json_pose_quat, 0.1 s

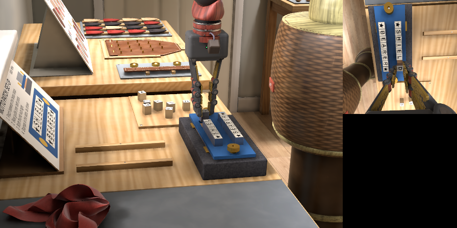R 417 286 87, 0 -1 -100, 99 16 -1, 18. Camera 527 1555 555, -2 -93 -36, -100 2 1
{"arm": {"position": [0.417, 0.286, 0.087], "rotation": [0.000, 0.649, 0.761, -0.004], "gripper": 0.018}}

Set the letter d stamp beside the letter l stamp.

{"arm": {"position": [0.417, 0.287, 0.081], "rotation": [-0.003, 0.649, 0.761, -0.007], "gripper": 0.013}}
